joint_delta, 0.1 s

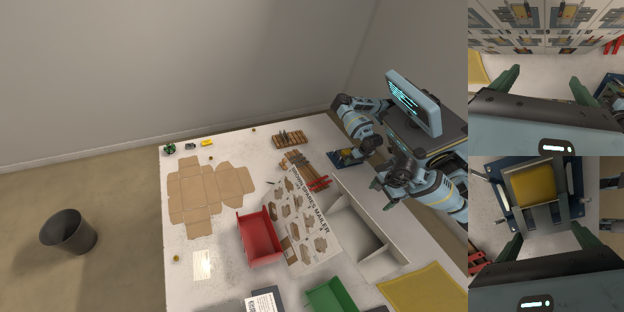R joints 137 9 -93 111 -78 95 6, 384 -6 57, 0 -18 -98, -100 -10 1, 96. L joints 152 54 -90 96 109 -109 46, 505 320 221, 0 -1 -100, 0 -100 1, 100. Torso joints 263. Base. Camera 1188 733 1107, -7 -65 -75, -99 15 -3

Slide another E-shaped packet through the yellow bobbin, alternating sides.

R499525502520497499496486 L500500500500500500500500 B500500500
